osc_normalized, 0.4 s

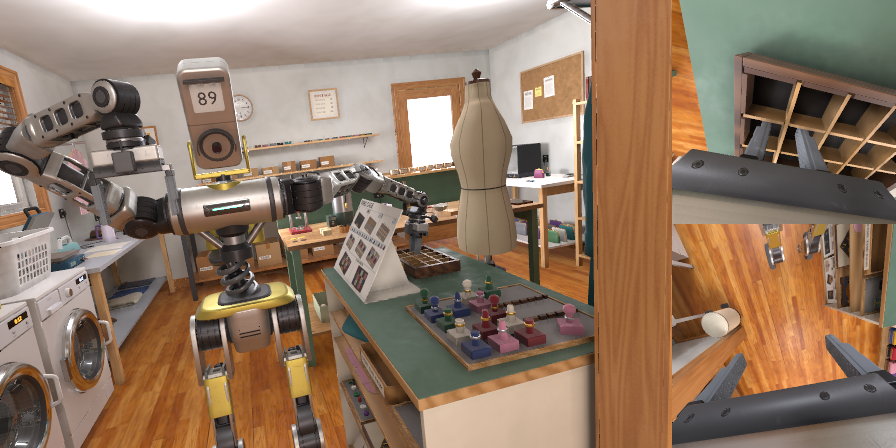R 378 -142 385, 0 0 -100, 0 100 0, 110. L -229 656 34, 0 -17 -98, 100 0 0, 34. Base. Camera 1170 57 447, -96 21 -17, 23 97 -12

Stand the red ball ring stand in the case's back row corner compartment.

[0.000, 0.000, 0.000, 0.000, 0.000, 0.000, -1.00, 0.005, -0.001, 0.109, 0.000, 0.000, 0.000, 0.38, 0.000, 0.000, 0.000]
